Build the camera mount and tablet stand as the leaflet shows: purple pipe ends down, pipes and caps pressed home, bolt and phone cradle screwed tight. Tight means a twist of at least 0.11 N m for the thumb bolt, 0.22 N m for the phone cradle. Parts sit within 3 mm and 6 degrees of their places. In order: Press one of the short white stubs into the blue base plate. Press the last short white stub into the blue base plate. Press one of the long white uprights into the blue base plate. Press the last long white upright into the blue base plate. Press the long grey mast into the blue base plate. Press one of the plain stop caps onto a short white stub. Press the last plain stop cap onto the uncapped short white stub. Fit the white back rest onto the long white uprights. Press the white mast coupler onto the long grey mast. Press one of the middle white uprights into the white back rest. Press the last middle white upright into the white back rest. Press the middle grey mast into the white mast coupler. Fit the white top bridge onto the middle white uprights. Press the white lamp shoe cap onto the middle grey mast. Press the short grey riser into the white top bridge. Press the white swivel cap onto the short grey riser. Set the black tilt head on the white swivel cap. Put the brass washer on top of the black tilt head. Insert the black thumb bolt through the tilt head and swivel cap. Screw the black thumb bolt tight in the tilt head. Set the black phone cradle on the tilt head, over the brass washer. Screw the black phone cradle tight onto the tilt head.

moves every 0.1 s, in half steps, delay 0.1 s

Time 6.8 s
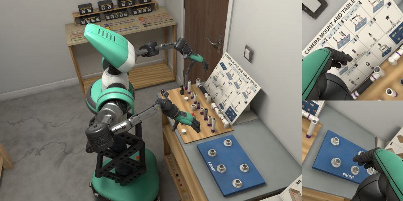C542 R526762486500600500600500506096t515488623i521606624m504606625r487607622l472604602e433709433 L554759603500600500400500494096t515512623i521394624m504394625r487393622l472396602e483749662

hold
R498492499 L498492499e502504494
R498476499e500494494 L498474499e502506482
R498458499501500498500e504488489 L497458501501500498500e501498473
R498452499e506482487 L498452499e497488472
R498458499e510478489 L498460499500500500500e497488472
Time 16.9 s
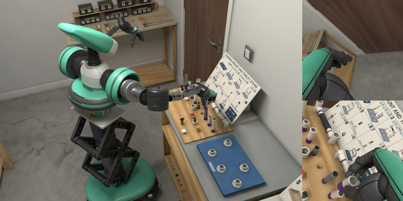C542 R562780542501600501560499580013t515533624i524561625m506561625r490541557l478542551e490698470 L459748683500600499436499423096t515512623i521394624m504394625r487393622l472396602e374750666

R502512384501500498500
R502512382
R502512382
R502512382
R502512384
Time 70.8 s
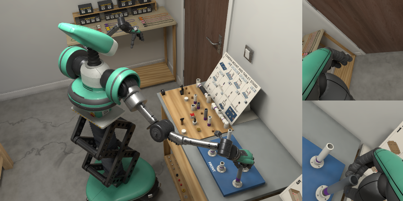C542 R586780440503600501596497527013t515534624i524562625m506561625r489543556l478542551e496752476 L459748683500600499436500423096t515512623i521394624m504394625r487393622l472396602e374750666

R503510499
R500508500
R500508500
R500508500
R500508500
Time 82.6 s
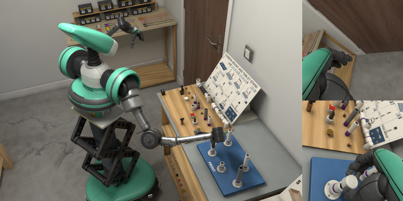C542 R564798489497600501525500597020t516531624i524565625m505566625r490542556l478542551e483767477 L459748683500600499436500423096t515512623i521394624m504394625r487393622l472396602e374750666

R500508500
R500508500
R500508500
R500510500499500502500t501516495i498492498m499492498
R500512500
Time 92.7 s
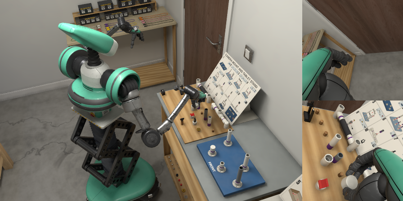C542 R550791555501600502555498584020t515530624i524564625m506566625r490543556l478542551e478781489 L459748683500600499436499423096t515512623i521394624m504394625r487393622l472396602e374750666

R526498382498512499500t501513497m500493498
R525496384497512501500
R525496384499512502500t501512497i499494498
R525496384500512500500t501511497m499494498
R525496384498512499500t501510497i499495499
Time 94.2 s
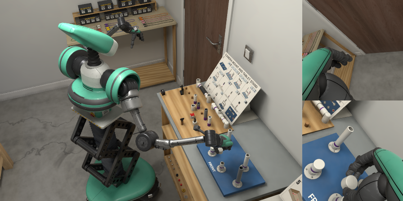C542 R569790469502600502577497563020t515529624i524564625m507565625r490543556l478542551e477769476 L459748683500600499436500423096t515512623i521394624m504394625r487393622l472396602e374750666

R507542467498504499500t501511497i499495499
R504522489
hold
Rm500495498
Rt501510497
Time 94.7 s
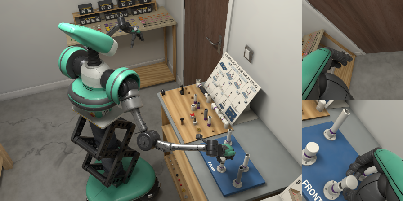C542 R571796463503600502579497562021t515529624i524564625m506565625r490543556l478542551e478768475 L459748683500600499436499423096t515512623i521394624m504394625r487393622l472396602e374750666

R502506501501500504500
R506516500502500513500
R508520501501500515500t501511497
R504516501501500509500t501513496i499494498m500494498
R499512502
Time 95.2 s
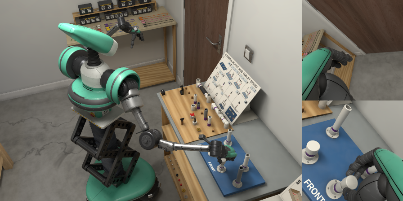C542 R571799463495600503579502562021t515529624i524564625m506565625r490543556l478542551e481766475 L459748683500600499436500423096t515512623i521394624m504394625r487393622l472396602e374750666

R500508500
R500506500t501514496i499493498m500493498
R500506500t501515496i499492498
R500510500
R500514500
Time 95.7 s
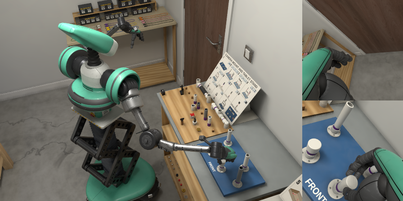C542 R571802463495600503579502562020t515530624i524564625m506565625r490543556l478542551e482766476 L459748683500600499436499423096t515512623i521394624m504394625r487393622l472396602e374750666

R500518500t501513496i499493498
R500522500t501512497
R502518501i499494498m500494498
Rt501511497i499495498
Ri499496499m501496498
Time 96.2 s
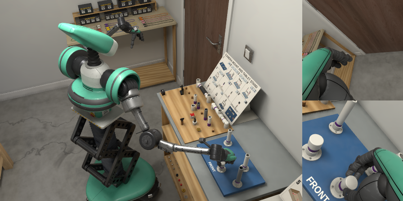C542 R571805463495600503579502562020t515528624i524563625m506564625r490543556l478542551e481767476 L459748683500600499436500423096t515512623i521394624m504394625r488393622l472396602e374750666

Rt501511497
Ri499497499m500497499
R500500500t501505499i499498500m500498500
Rt500501500i500500499m499500500
Rt500499500i500501500m500501500
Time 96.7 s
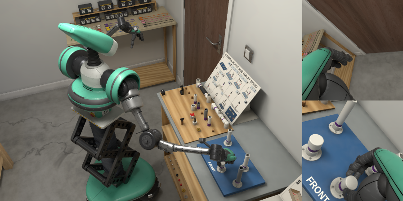C542 R571805463495600503579502562022t515528624i523564625m506565625r490543556l478542551e481767476 L459748683500600499436500423096t515512623i521394624m504394625r487393622l472396602e374750666

Rt500499500i500502500m500501500
Rt500498500i500502500m500502500
Rt500498500i500503500m500503500
Rt500492500i500508500m500509500r500499504l500498503
Ri500508501l500499503
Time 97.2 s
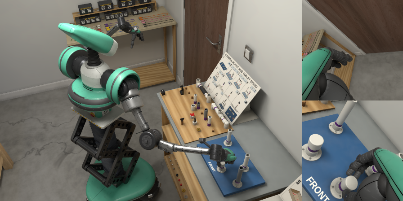C542 R571805463495600503579502562031t515524625i524568625m506570625r490543557l478542551e481767476 L459748683500600499436499423096t515512623i521394624m504394625r487393622l472396602e374750666

Ri500506500r500498507l501498506
Ri500503500l500499504
Rr500501503l500500503
Rr500500502l500500502
R494502504499500497500r500500502
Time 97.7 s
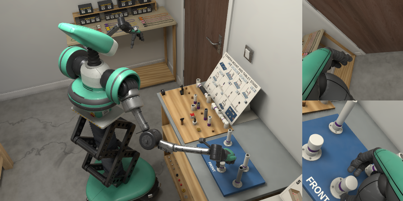C542 R571805463495600503579502562042t515518624i524575625m506575625r490542564l478540557e481767476 L459748683500600499436499423096t515512623i521394624m504394625r487393622l472396602e374750666

R485508514494500492500
R475512519493500489500r500499501l501500501
R469516517r500499501
R473520510
R484524505l500499501
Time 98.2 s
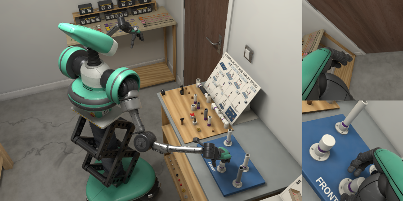C542 R566808466500600500579500562042t515518624i524575625m506575625r490540566l479540559e474773478 L459748683500600499436499423096t515512623i521394624m504394625r487393622l472396602e374750666

R493524502
R500524500
R500524500
R498530499
R498532499
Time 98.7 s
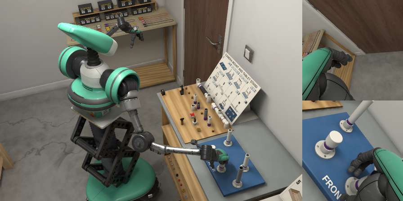C542 R565812467503600499579498562042t515518624i524575625m506575625r490540565l479539560e471775479 L458748684500600499436500423096t515512623i521394624m504394625r488393622l472396602e374750666

R496532499
Rr499501502
hold
hold
R498498499501500509500
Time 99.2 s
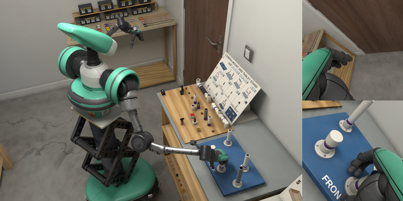C542 R565812467505600499579497562042t515518624i524575625m506575625r490540565l479539560e471776479 L458748684500600499436500423096t515512623i521394624m504394625r487393622l472396602e374750666

R498462499502500507500r500501502
R503420503501500503500r500501501
R501392509501500498500r500500499
R501394534499502497500
R501416564499504497500
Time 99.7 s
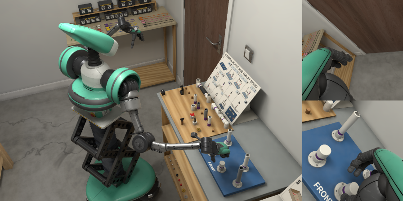C542 R566793469504600499579497561042t515518624i524575625m506575625r490540566l479539560e472772476 L459748683500600499436500423096t515512623i521394624m504394625r487393622l472396602e374750666

R505452590500506500500
R506484606502508501500
R505500614502508501500
R504502618502508501500
R504502618502508501500
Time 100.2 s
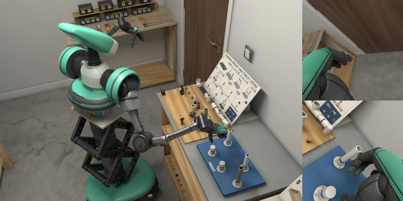C542 R567787493504600499583497556042t515518624i524575625m506575625r490540566l479539560e471776479 L459748683500600499436499423096t515512623i521394624m504394625r487393622l472396602e374750666

R505504616502508501500
R505504616502508501500
R505502616502508501500
R503502615502508501500
R505502616502508501500
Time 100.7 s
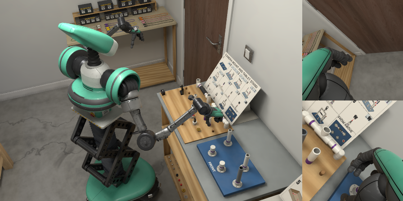C542 R568788523503600499587498550042t515518624i524575625m506575625r490540566l479539560e475779485 L459748683500600499436500423096t515512623i521394624m504394625r487393622l472396602e374750666

R505502616502508501500
R505504616502508501500
R505504616502508501500
R505502616502508501500
R503502615502508501500
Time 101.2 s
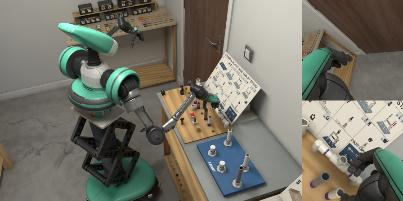C542 R569789553502600499590499543042t515518624i524575625m506575625r490540566l479539560e486778492 L459748683500600499436500423096t515512623i521394624m504394625r487393622l472396602e374750666

R505502616502508501500
R505504616502508501500
R505504616502508501500
R505504616502508501500
R505502616502508501500
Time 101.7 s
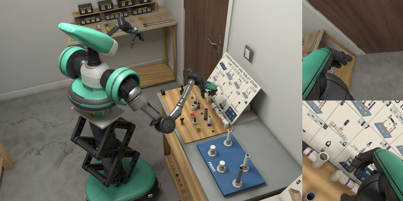C542 R570790586501600499594500535042t515518624i524575625m506575625r490540566l479539560e502776514 L459748683500600499436500423096t515512623i521394624m504394625r487393622l472396602e374750666

R505504616502508501500
R505506616503508499500
R503512615502508501500
R503522609502508501500
R502538581
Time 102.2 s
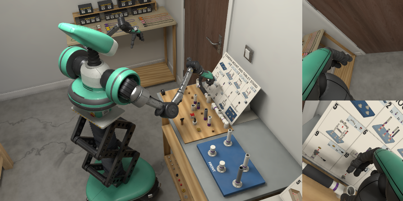C542 R571792612500600499596500528042t515518624i524575625m506575625r490540566l479539560e505774534 L459748683500600499436500423096t515512623i521394624m504394625r487393622l472396602e374750666

R500550549
R499538521
hold
R498502499502502501500
hold
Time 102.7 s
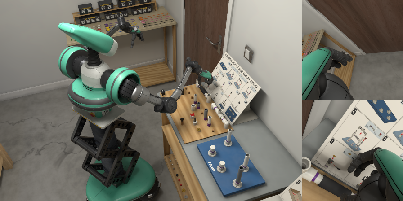C542 R571799621500600500596500527042t515518624i524575625m506575625r490540566l479539560e504773544 L459748683500600499436500423096t515512623i521394624m504394625r487393622l472396602e374750666

R498500499500500500500
R500504500
R497522503
R494542504
R494552504
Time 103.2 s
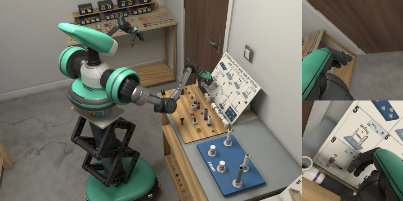C542 R570804622500600500596500527042t515518624i524575625m506575625r490540566l479539560e503775544 L459748683500600499436499423096t515512623i521394624m504394625r487393622l472396602e374750666

R497552501
R498550499
R500546500
R500528500
R500510500
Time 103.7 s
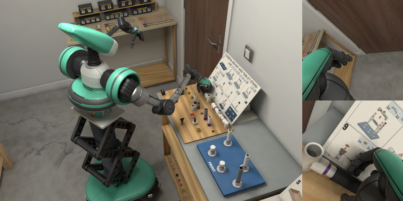C542 R570815622500600500596500527042t515518624i524575625m506575625r490540566l479539560e500777544 L459748683500600499436499423096t515512623i521394624m504394625r487393622l472396602e374750666

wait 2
Rt500506500i500495500m500495500
Rt500512500i500489500m500489500
Rt500506500i500495500m500495500
Rt501510498i500496499m500496499r500500499l500500499
Rt500501500i500498500m500498500r501500500l500501500
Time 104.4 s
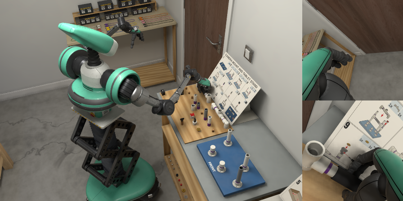C542 R570816622500600500596500527026t515527625i524567625m506567625r490540566l479539560e500777544 L459748683500600499436499423096t515512623i521394624m504394625r488393622l472396602e374750666

Rt500504499i500498500m500498500
Rt501517495i499491498m500492497r500500498l501500498
Rt503531487i498484495m499485494r500500497l501500497
R498482499t504531486i498483494m499484493
R498452499t503527488m499485494r500500497l501500497
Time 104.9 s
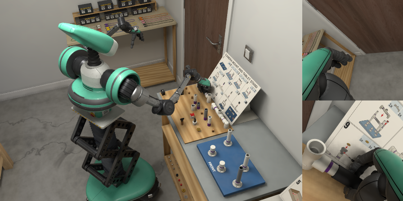C542 R570816622500600500596500527016t515533623i524564625m506565624r490540564l479539558e500777544 L459748683500600499436499423096t515512623i521394624m504394625r487393622l472396602e374750666

R501420498t503524490i498486495m500487495r500500497
R501398498500498500500t502521492i498487496m500488496l500500498
R501392490t502518494i498489497m500490497r499500497l500500498
R505396472t502515495i499492498m499492497l500500498
R511416444500500500500t501512496i499493498m499493497r500501497l500501498
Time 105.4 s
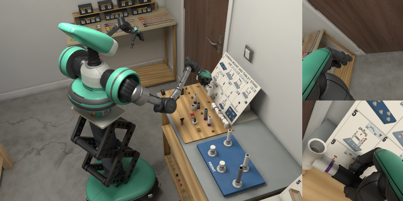C542 R570796621501600500596500527016t515533623i524564625m507564625r490540560l479539554e504773545 L459748684500600499436499423096t515512623i521394624m504394625r487393622l472396602e374750666

R513442418t501509497i499495498m499495498r500501498l500501498
R518466398500500500500t500507498m500496498r500501498e511502424
R519478390t501508498i499495499r500501499l500501499
R519484388t501512497i499494499m500494498
R521484391498500499500t501514496i499493499r500501499l500501499
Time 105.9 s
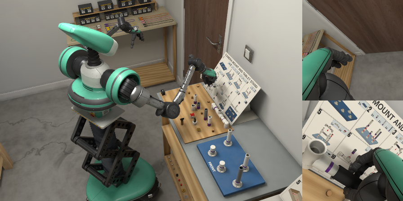C542 R574782598501600501596499527017t515532624i523564625m506564624r490541557l478541551e507773526 L459748683500600499436499423096t515512623i521394624m504394625r488393622l472396602e374750666

R520484393i499493498r499501499
R520484393i499492498m500492498r499501499
R519484390501500498500t501512497m500493498
R519484390t501511497i500493498m500494498r500501500
R519484390t501509498i500495499
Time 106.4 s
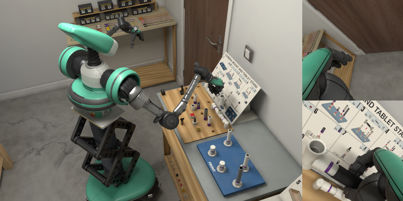C542 R579778573502600501596498527017t515532624i523563625m506564625r490542556l478542551e505773511 L459748684500600499436499423096t515512623i521394624m504394625r488393622l472396602e374750666

R520484393498502499500t501508498i500496499m500496498
R520484393t500506499i499497499m500497499
R520484393t500504499i499498499m499498499l500500501
R519484390r500500501
R519484390498500499500t500503499i500499499m500499499r500499502l501499502
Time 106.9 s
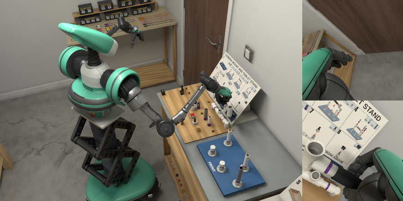C542 R585775545503600501596497527018t515531624i523563625m507564625r490543556l478542551e500772499 L459748683500600499436499423096t515512623i521394624m504394625r487393622l472396602e374750666

R520484393t500504499r500499503l501499502
R520484393499500497500t500507498i500497499m500497499
R518484392t501510497i500495499m500495498r500501500
R518484392t501513496i499493499m499493498r500501498l500501499
R520484393t501513496l500501498
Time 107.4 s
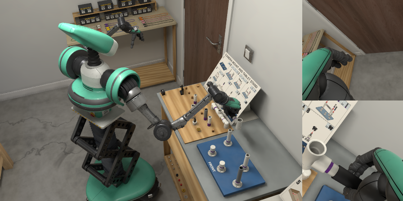C542 R591770514504600501596496527017t515532624i524563625m506564625r490542559l479541553e498769492 L459748683500600499436499423096t515512623i521394624m504394625r487393622l472396602e374750666

R521484391r500500498
R519496395t501511497i499495498m500495498
R517520402499502497500t501509497m500496498
R513544426t501508498i500496499m500496499
R506558458m500497499
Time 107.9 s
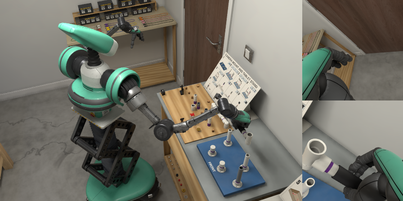C542 R595770489504600501596496527017t515532624i523563625m506563625r490543556l478542551e499765489 L459748683500600499436500423096t515512623i521394624m504394625r487393622l472396602e374750666

R503548484t501510498m500496499
R501524498t501509498
Rt501508498
Rt500505499i499497499m500497499
Rt500504499i499498499m500498499
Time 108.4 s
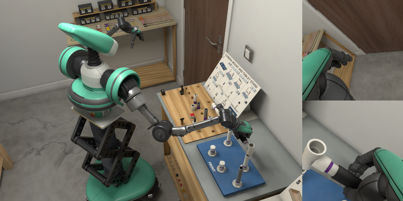C542 R596779484505600501596495526017t515532624i524563625m506564625r490543556l478542551e497767489 L459748683500600499436499423096t515512623i521394624m504394625r487393622l472396602e374750666

R497504501t500502499i500499499m500499499r500500502l501499502
R494512500499498502500t500502500i500499500r500499503l501499503
R491516501t500503499i500498500r500499503
R494512500t501508498i499496499m500496499
R498508499t501509498r500500499l500500499
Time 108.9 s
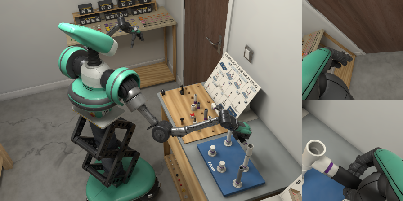C542 R595782484504600501596496527019t515530624i524564625m506564625r490542559l479541554e496768489 L459748683500600499436499423096t515512623i521394624m504394625r487393622l472396602e374750666

R500506500t501508498r500501498l500501498
R499508502r500501497
R500508500t500506498
R500508500
R498508499t500505499m500497499
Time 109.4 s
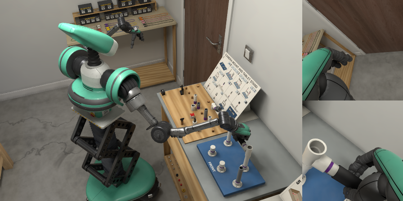C542 R595784484504600501596496527017t515532624i523564625m506564625r490543557l478542552e495769489 L459748683500600499436499423096t515512623i521394624m504394625r487393622l472396602e374750666

R498506499t501506499
R500502500t501508498m500496498
Rm500496499l500500499
Rt501507498
Rm500497499
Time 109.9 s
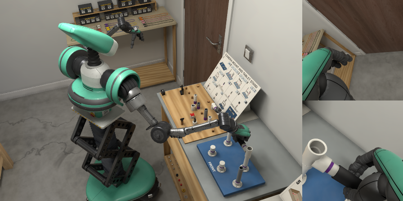C542 R595785484504600500596496527017t515532624i523563625m507564625r490543557l478542552e495770490 L459748683500600499436499423096t515512623i521394624m504394625r488393622l472396602e374750666

R500500500t500505499i500497500
R500504500i500498500l500500501
R498510499r500500501
R498514499t500504499m499498499l501499502
R500514500t500503499i500499499r500499502l501499502
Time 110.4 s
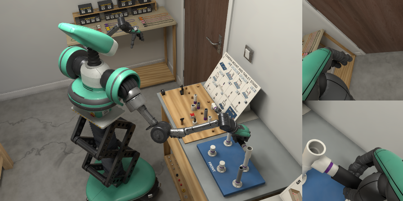C542 R595787484504600500596496527018t515531624i524563625m507564625r490542557l478542552e495770490 L459748683500600499436499423096t515512623i521394624m504394625r487393622l472396602e374750666

Rt500502500i500499500m500499500r500499503l501499502
Rr500499503l500499502
Rt501505499i500498500m500498500
Rt500504499i500499500
Rt500502500m500499500
Rt500499500i500501500m500501500r500500499l500500499
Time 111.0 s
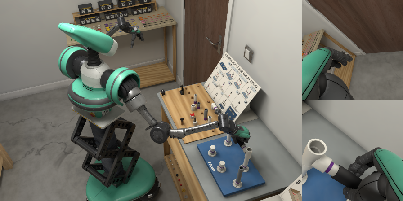C542 R595788484504600500596496527018t515531625i524563626m506564625r490541561l478540555e494771490 L459748683500600499436499423096t515512623i521394624m504394625r487393622l472396602e374750666

Rt500498500
Rt500498500i500502500m500502500
Rt500497500i500503500m500503500
R498500499t500495500i500505500m500505500r500500502l501500502
Rt500490500i500510500m500510500r500499503l500500503
Rt500491500r500498503
Rr500499503l500500502
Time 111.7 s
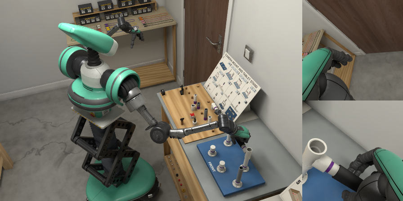C542 R595788484504600501596496527035t515522625i524572626m506572626r491540562l478540556e494771490 L459748683500600499436499423096t515512623i521394624m504394625r487393622l472396602e374750666

hold
Rl501500502
Rr500500502
R500480500
R500448500
R501416503
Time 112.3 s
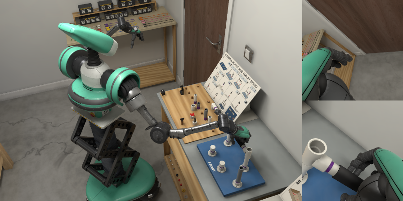C542 R595787484504600500596496527042t515518625i524575626m506576626r491540566l479540559e494771490 L459748683500600499436499423096t515512623i521394624m504394625r488393622l472396602e374750666

R501394503
R492396516500492500500
R479412543500480500500
R467450571499468502500
R458494591499458502500e490514503
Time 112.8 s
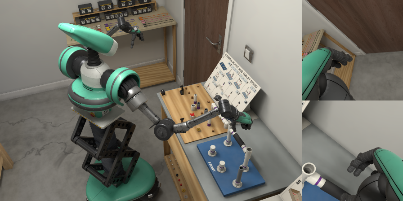C542 R593763490504600501593496535042t515518625i524575626m506576626r491540566l479540559e501762488 L459748683500600499436500423096t515512623i521394624m504394625r487393622l472396602e374750666

R453526600499454502500
R450538601499454502500
R452538602499454502500
R452538602499452502500
R452538602499452502500
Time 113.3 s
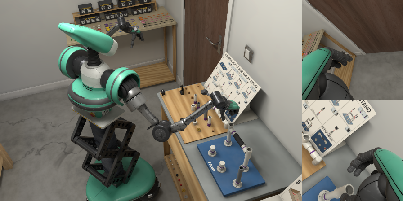C542 R582768512504600500575497566042t515518625i524575626m506576626r491540566l479540559e497768490 L459748683500600499436499423096t515512623i521394624m504394625r487393622l472396602e374750666

R452538604501454503500
R452538604501454503500
R452538602501454503500
R452538602501454503500
R452538604501454503500
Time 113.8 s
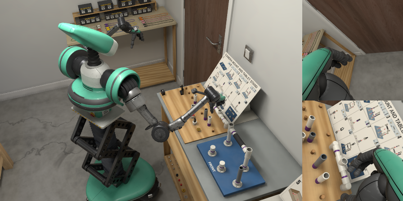C542 R569777538502600500542499591042t515518625i524575626m506576626r491540566l479540559e494774494 L459748683500600499436499423096t515512623i521394624m504394625r487393622l472396602e374750666

R452536604500452500500
R452536604500452500500
R452538604501454503500
R452538604501454503500
R456548597502458501500
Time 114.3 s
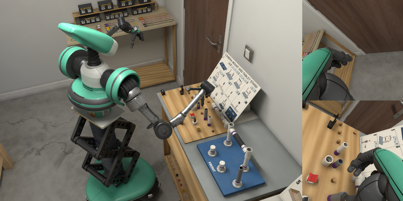C542 R557786565501600500502500600042t515518625i524575626m506576626r491540566l479540559e497775500 L459748683500600499436500423096t515512623i521394624m504394625r487393622l472396602e374750666

R461566584502462501500
R470578562502472501500
R483576537502484501500
R493558514
R497528503
